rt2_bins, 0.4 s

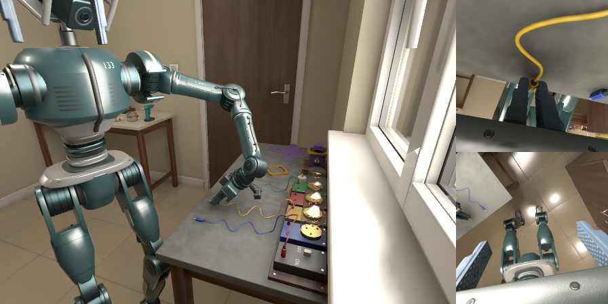R 400 -118 543, 0 0 -100, 0 -100 0, 110. L 337 267 26, -63 -28 -72, 41 -91 -1, 11. Base. Camera 897 -259 508, -64 68 -36, 73 68 -1

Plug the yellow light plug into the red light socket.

0 128 128 128 128 128 128 0 149 144 170 146 86 124 254 128 128 128
